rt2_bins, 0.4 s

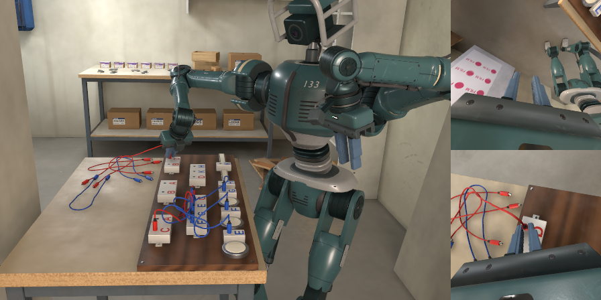R 229 -442 922, -19 -55 -81, -95 32 1, 11. L 412 333 1142, -24 11 -97, -39 -92 -1, 26. Base. Camera 1209 678 1432, -72 -62 -31, -66 75 3

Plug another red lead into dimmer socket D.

0 128 128 123 128 128 128 240 128 128 128 128 128 128 194 128 128 128
